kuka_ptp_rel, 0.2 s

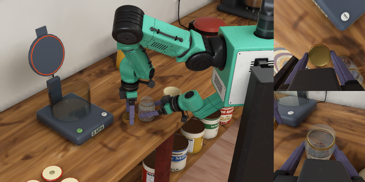R joints 43 -14 -119 59 -31 -31 102, 337 332 37, 44 75 -50, 86 -50 0, 71. L joints 18 124 -72 142 70 -34 131, 230 411 90, 0 -1 -100, 100 10 0, 59. Torso joints 927. Camera -922 520 990, 82 -10 -56, -10 -99 2

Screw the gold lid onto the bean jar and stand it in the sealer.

R: PTP_REL {A1 0.00, A2 -0.03, A3 0.00, A4 -0.05, A5 0.01, A6 0.03, A7 0.00}
R: GRIP(60.0)
L: PTP_REL {A1 2.29, A2 0.13, A3 6.94, A4 1.29, A5 7.22, A6 -6.32, A7 3.40}
L: GRIP(49.0)
